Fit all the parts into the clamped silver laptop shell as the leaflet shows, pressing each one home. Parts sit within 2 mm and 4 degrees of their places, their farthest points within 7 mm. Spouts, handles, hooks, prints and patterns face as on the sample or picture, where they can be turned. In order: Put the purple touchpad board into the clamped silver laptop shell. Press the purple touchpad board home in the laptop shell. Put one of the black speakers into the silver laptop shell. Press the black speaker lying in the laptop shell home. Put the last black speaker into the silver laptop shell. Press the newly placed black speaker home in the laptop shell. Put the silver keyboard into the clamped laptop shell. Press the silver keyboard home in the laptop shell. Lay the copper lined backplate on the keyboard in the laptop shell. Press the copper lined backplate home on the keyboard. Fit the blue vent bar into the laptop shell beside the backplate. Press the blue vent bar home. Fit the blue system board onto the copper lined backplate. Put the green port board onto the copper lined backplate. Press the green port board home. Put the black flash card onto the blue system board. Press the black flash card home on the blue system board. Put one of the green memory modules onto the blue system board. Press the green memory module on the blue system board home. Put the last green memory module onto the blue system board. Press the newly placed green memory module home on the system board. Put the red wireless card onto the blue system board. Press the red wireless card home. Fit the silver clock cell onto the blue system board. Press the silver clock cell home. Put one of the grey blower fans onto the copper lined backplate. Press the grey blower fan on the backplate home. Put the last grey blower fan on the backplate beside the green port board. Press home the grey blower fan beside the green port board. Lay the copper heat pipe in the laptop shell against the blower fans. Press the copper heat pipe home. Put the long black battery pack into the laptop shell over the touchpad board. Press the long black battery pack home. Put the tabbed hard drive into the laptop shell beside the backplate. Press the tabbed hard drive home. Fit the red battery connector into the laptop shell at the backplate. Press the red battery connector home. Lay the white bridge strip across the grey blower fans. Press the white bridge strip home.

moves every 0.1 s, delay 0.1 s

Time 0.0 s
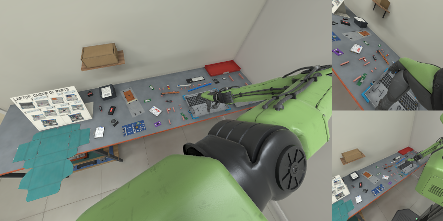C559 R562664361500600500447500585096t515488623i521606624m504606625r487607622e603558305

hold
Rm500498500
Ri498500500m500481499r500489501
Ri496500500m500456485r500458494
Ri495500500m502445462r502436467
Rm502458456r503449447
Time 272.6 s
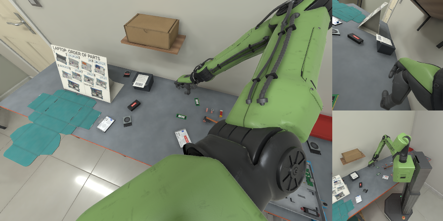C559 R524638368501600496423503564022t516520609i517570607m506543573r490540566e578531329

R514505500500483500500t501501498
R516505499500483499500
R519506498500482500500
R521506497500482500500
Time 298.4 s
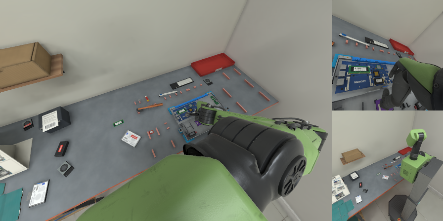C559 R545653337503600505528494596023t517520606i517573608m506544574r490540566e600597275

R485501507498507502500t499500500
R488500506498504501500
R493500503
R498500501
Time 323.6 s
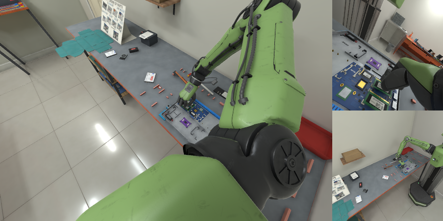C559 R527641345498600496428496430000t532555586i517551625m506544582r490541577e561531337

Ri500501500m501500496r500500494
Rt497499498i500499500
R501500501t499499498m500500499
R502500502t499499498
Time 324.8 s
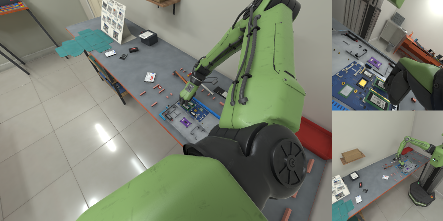C559 R528641345498600496428496430000t521544580i518546624m506544575r490540567e562532338

R499511500e499510500
Ri499502501
R503509503i499506502
Ri498508503
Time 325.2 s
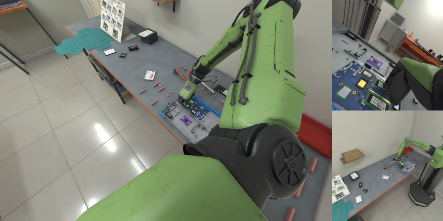C559 R527639346498600495429495430000t521544580i518542622m506544575r490540567e561531339

Ri499507503
hold
R504507503i498509503
R504501503i498511504e502496500
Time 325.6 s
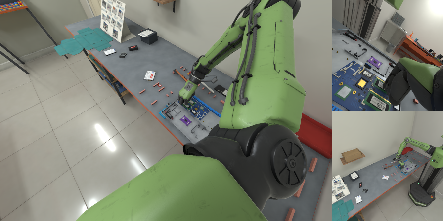C559 R527639346498600495428495430000t521544580i518542622m506544575r490540567e561531339

R504493503i497512504e502488500
R503483501e502481500
R501472499i500501500e502476499
R500469498i501496499e501474499
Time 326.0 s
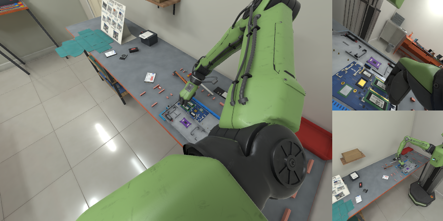C559 R528641345498600495428495430000t521544580i516552626m506544575r490540567e562531337

R500472499i501496499e500475500
R501475499e500476500
R501475500i500499500e500476500
R501474499e500476500
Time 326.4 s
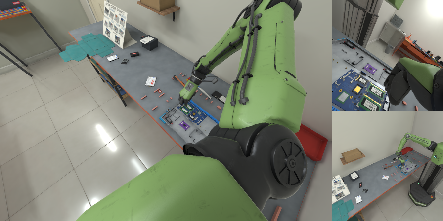C559 R528640345497600495428495430000t521544580i517548625m506544575r490540567e562532337

R501475498e500477500
R501479498e499478501
R501486499e499483501
hold
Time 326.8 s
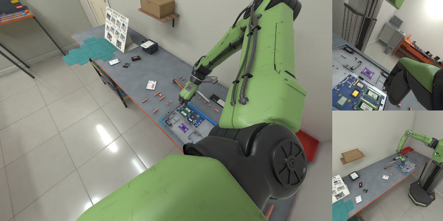C559 R528641345498600496428496430000t521544580i517548624m506544575r490540567e562531337

hold
hold
hold
hold
Rt500500501i499501501
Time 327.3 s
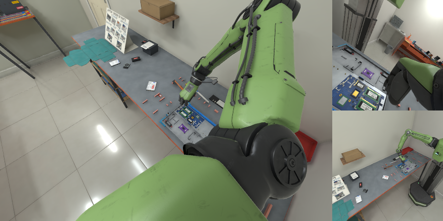C559 R528641345498600496428496430000t521544580i517548625m506544575r490540567e562531337

Rt500500511i498512503
Rt498488533i498532504
Rt495462542i498545501
Rt495449531i499543498
Rt497456512i500532495
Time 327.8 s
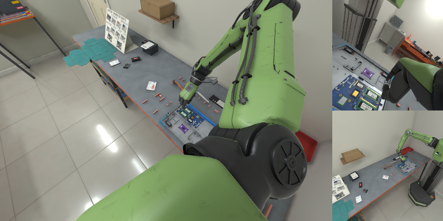C559 R528641345498600496428496430024t517523620i515581629m506544575r490540567e562531337

Rt499475499
hold
hold
hold
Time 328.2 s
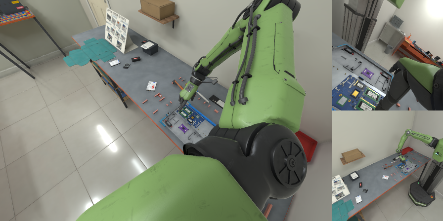C559 R528641345498600496428496430071t515488623i515605624m506544575r490540567e562531337

R501503499501504499500t500504501i500498500
R502507498502509499500t500515502i500490502
R503510497502514499500t500516499i500488501
R504512496503517498500t500514496i500485495
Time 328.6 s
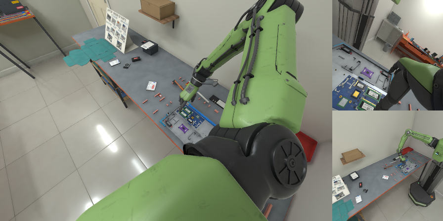C559 R529644345499600498421498439055t515500625i515596625m506544575r490540567e566533336

R504513496502519498500t500510490i500488491
R503512496502520498500t501511484i501487483
R503511497502520499500t501510487i501489487
R502510496502520499500t500511491i501490492
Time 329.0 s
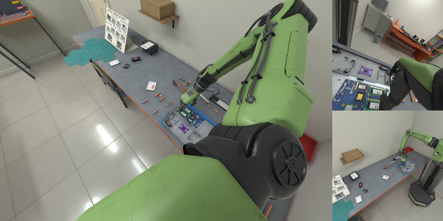C559 R530648343501600501409502459033t517513612i516580612m506544575r490540567e572535333

R502510496502519499500t499506498i499501500
R502509497502519499500t500508498i501494498m500500498r500500498
R502508497501519499500t501501500i501496500m500500499r500500499
R502507497501520500500t501501500i501494499
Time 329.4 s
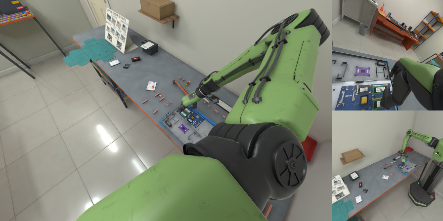C559 R531652342503600503401504486021t516523606i516573608m506544574r490540566e581539329

R502507496501520500500m500500501r500500501
R502506497501520500500t500501500
R502505497501519500500t500504498i501494498m500500499r500500499
R502505497500519500500t501511496i502488495m500500497r500500497
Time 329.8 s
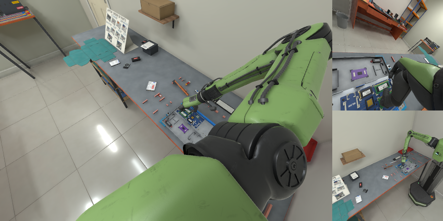C559 R532655341504600503402504517017t517524606i517568607m506544574r490540566e590545322

R503505497500519500500t500501500i500501500m500500501r500501500
R503504497500520501500i499505502m500500502r500500501
R503503497500520501500m500500502r500500502
R503503497500520501500
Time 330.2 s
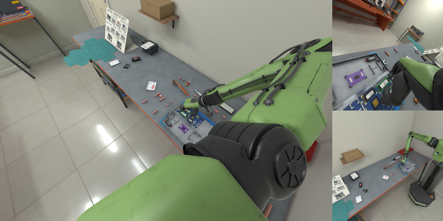C559 R534656340504600501409503541015t517526606i517568607m506544574r490540566e595548317

R504502497500519501500
R504502497500519501500t500499500
R505501496500519501500
R505502496500520501500
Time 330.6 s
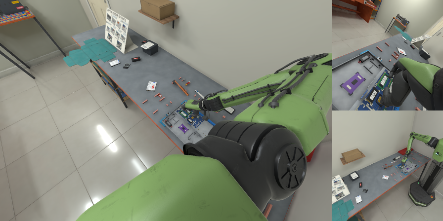C559 R535658338503600500426502567017t517525606i517569608m506544574r490540566e601555309

R505501496499520501500
R506501497499519501500
R506500496500519501500
R507500496500520501500
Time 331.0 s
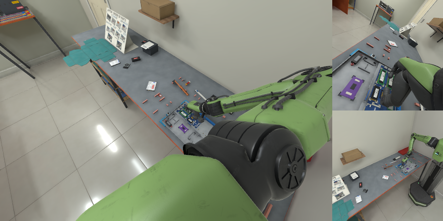C559 R538658337501600498447502585017t517524606i517569608m506544574r490540566e605560303

R508500495500520502500
R509500495500519502500
R509500494500519501500e506514482
R509500494499519501500
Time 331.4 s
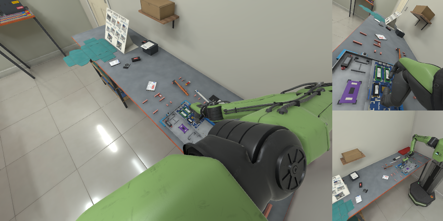C559 R541658335498600498472501596017t517524606i517569608m506544574r490540566e607567295

R509501494499520501500
R511501494500520501500
R511500493500520501500
R512500492500519500500
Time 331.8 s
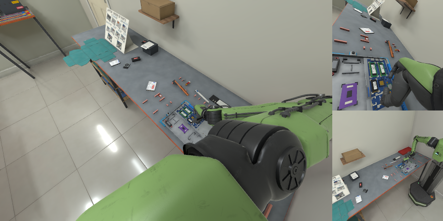C559 R545658332496600499500502600017t517524606i517569608m506544574r490540566e609572288

R512500491500519500500
R512501491500520500500
R513501491500520500500
R514502490500519500500
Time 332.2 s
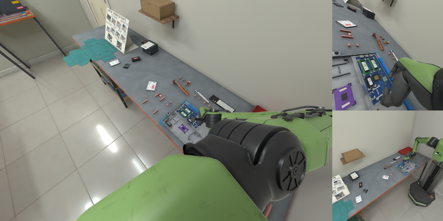C559 R550659329495600500525502597017t517524606i517569608m506544574r490540566e609577283

R515502489500519499500
R515502488500520499500
R516502488500520498500
R517503488500519498500
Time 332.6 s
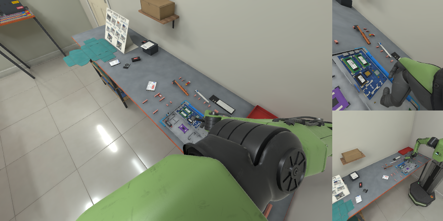C559 R557659324496600501553501585017t517524606i517569608m506544574r490540566e609583275

R517504487500519497500
R517504487500519497500
R515503489500516497500
R513503491500512497500
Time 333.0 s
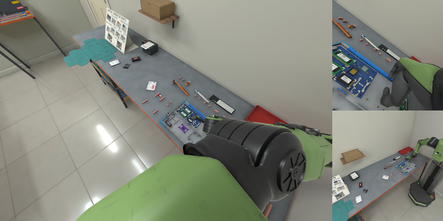C559 R563661320500600502571499570017t517524606i517569608m506544574r490540566e607587270

R507502495500507498500
hold
hold
hold
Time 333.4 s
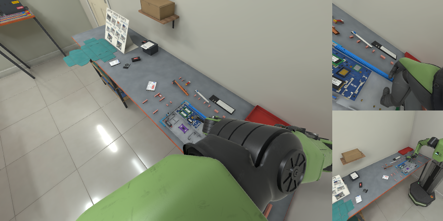C559 R566661318502600501577497564017t517524606i517569608m506544574r490540566e607589268

hold
B502500503
B508500513
B518500528
R498500502 B528501544
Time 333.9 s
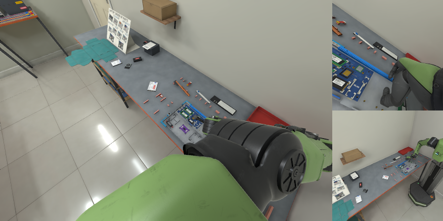C559 R565661319502600502577497564017t517524606i517569608m506544574r490540566e606589269

B536502557
R497500503 B542503567
B546503573
R499500500500499500500 B549503576
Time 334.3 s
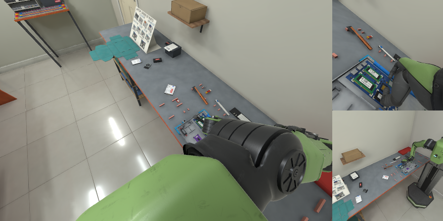C559 R565661318502600502577497564017t517524606i517569608m506544574r490540566e606590268

B549503576
B548503575
R499499500 B544503569
B538502560
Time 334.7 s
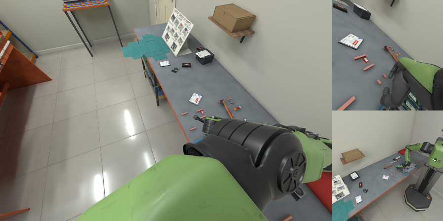C559 R565662318502600501576498564017t517524606i517569608m506544574r490540566e607589267

R500499498 B530502547
B521501533
B512501518
R502500498500501500500 B507501501
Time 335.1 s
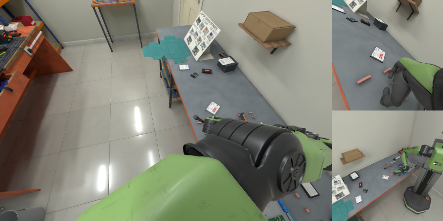C559 R566661318502600501576498564017t517524606i517569608m506544574r490540566e607589267

B510500486
R501499499 B521500468
R500500501 B534499452
R499501502500500500500 B544498439
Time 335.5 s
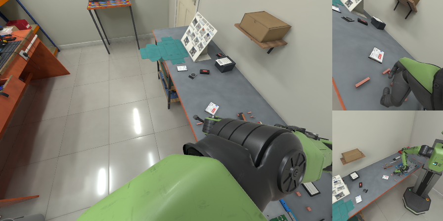C559 R565661319502600502577497564017t517524606i517569608m506544574r490540566e606589269

B550497429
B554497424
R501500499 B555496422
B553496424
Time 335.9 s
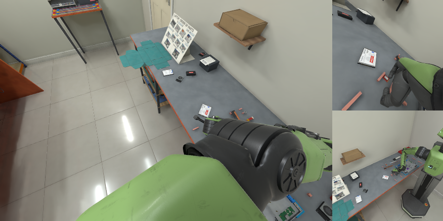C559 R566661318502600502577497564017t517524606i517569608m506544574r490540566e607589268

B548497432
B541498444
B532498456
B520499471
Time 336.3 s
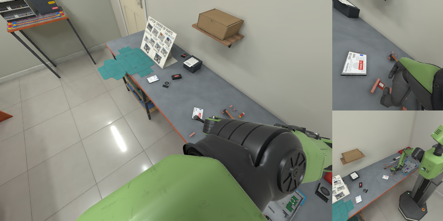C559 R566662318502600501577498564017t517524606i517569608m506544574r490540566e607589268

R500499499 B508499489
hold
R500499499
hold
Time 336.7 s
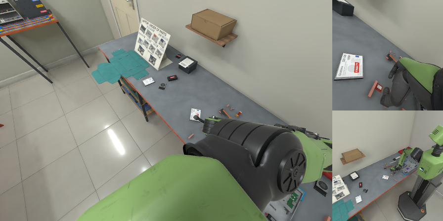C559 R566661318502600502577497564017t517524606i517569608m506544574r490540566e607589268

hold
hold
hold
hold
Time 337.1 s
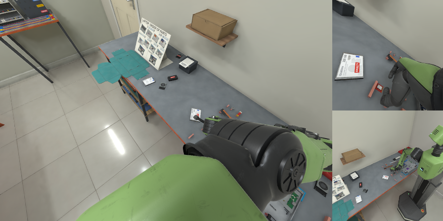C559 R566661318502600502577497564017t517524606i517569608m506544574r490540566e607589268

R500501500 B500500500
R500506500e500506500
R500513500e500514500
R500519500e500520500
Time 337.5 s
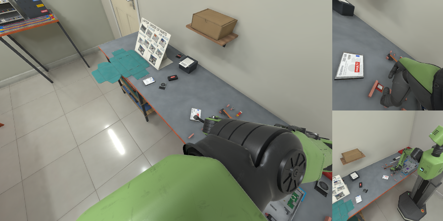C559 R566662318502600502577497564017t517524606i517569608m506544574r490540566e607588268

R499519500e500520500
R499514499e500515500
hold
hold
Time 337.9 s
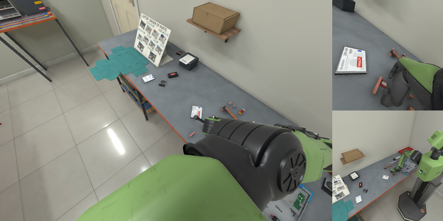C559 R566661318502600502577497564017t517524606i517569608m506544574r490540566e607589268

hold
hold
R501501503
R501502505501501500500
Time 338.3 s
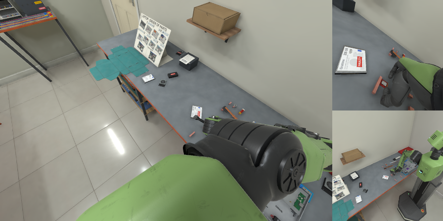C559 R566661318502600502577497564017t517524606i517569608m506544574r490540566e607589268

hold
hold
hold
R500501500
R500505500e499506499
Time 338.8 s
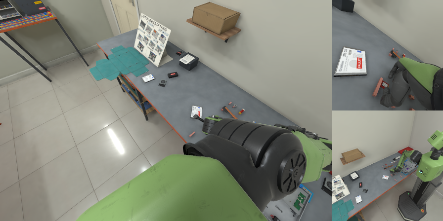C559 R566662319502600502578497563017t517524606i517569608m506544574r490540566e607589268

R500510500e499512499
R500513500e499515500
R499510500e499511500
hold
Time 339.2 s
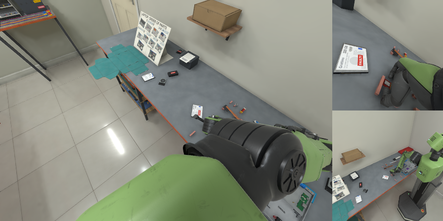C559 R566662319502600502578497563017t517525606i517569608m506544574r490540566e606590268

hold
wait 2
Rt501503501i501496500
Rt501504501i501495500
hold
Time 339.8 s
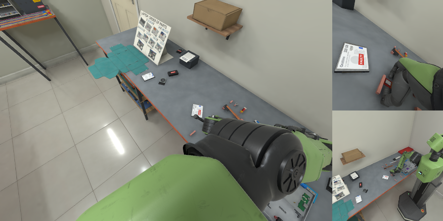C559 R566662319502600502578497563016t517525606i517569608m506544574r490540566e606590268

Ri500495500
Rt500503500i500495500
Ri500495500
Rt501503500i501495500
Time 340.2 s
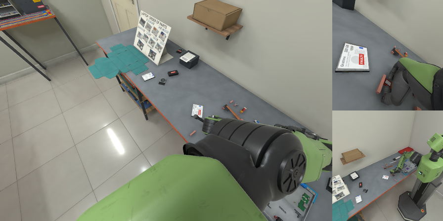C559 R566662319502600502578497563009t517529606i518562608m506543574r490540566e607590268

Rt501500500i500499500
Rt500501499i500498499m500500499r500500499
Rm500500497r500500497
hold
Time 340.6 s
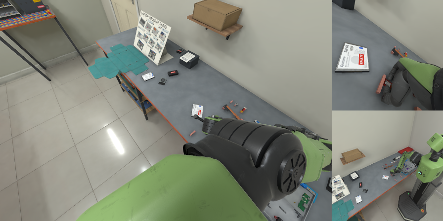C559 R566662319502600503578497563008t517529606i518561608m506543573r490540565e607590268

Rm500500497r500500497
hold
hold
R501498501e500498500
R501492501e500491500
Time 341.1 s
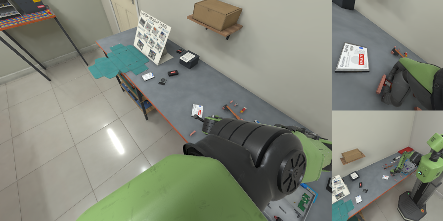C559 R566662319502600503578497563008t517529606i518561608m506543570r490540562e607589268

R501483501e500483500
R500475500e500476501
R500472500t500501500m500500499r500501499e501474502
R500474500e500475501
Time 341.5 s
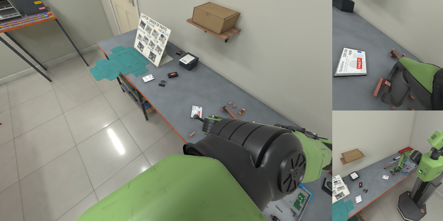C559 R566661319502600503578497563008t517529606i518561608m506543570r490540562e607588269

R501479500e499479498
R501488500e499487498
hold
hold
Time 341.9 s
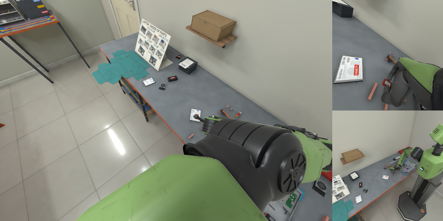C559 R566662319502600502578497563008t517529607i518561608m506543569r490541561e606590268

hold
hold
hold
B505500495
